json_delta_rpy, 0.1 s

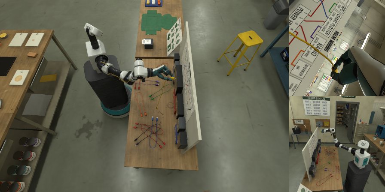R 491 -684 673, 63 -76 -15, 77 64 0, 4, tips 16 32 124, 16 58 125, 7 45 63, -10 43 55, -22 42 50. Base. Camera 172 -1221 1562, 10 46 -88, 95 -30 -5

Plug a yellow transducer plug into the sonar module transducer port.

{"arm": {"position": {"x": 1.8, "y": 1.6, "z": -2.8}, "rotation": {"roll": 0.9, "pitch": 0.6, "yaw": 0.0}, "grip": 0.00}}
